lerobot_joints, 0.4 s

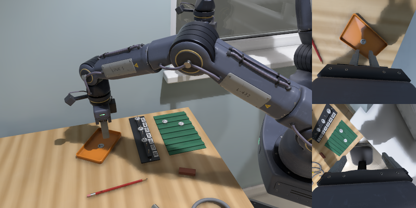R joints -29 24 -4 92 -17 74 32, 438 -84 243, 0 0 -100, 0 -100 0, 110. L joints 0 61 -6 50 -16 69 42, 649 247 61, 0 0 -100, 64 -77 0, 28. Torso joints 542. Camera 206 771 604, 36 -75 -55, -91 -42 -2
{"right_j1.pos": -29.4, "right_j2.pos": 24.2, "right_j3.pos": -3.8, "right_j4.pos": 91.9, "right_j5.pos": -17.2, "right_j6.pos": 73.6, "right_j7.pos": 32.0, "right_grip.pos": 100, "left_j1.pos": 0.3, "left_j2.pos": 60.8, "left_j3.pos": -6.1, "left_j4.pos": 49.8, "left_j5.pos": -15.5, "left_j6.pos": 69.0, "left_j7.pos": 41.8, "left_grip.pos": 26, "t1.pos": 541.6}

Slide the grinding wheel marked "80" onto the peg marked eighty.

{"right_j1.pos": -29.4, "right_j2.pos": 24.2, "right_j3.pos": -3.8, "right_j4.pos": 91.8, "right_j5.pos": -17.1, "right_j6.pos": 73.7, "right_j7.pos": 32.0, "right_grip.pos": 100, "left_j1.pos": -8.4, "left_j2.pos": 53.2, "left_j3.pos": -5.6, "left_j4.pos": 69.3, "left_j5.pos": -17.6, "left_j6.pos": 60.6, "left_j7.pos": 53.5, "left_grip.pos": 26, "t1.pos": 541.0}
